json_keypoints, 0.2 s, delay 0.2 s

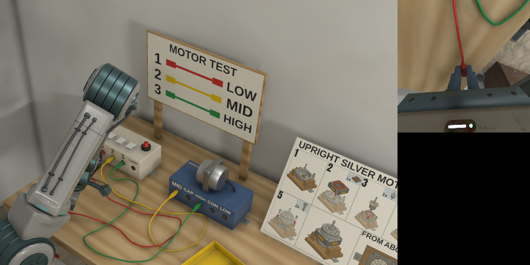R 336 190 821, -16 30 -94, -88 -48 0, 12. Base. Camera -341 -669 1901, 68 42 -60, 56 -83 5
{"arm": {"points": [355.0, 154.0, 933.6, 349.4, 197.3, 820.8, 321.7, 182.2, 820.7]}, "base": [0.0, 0.0, 0.000]}

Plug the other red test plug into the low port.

{"arm": {"points": [375.3, 60.3, 977.5, 383.9, 102.4, 865.0, 363.5, 101.6, 865.0]}}
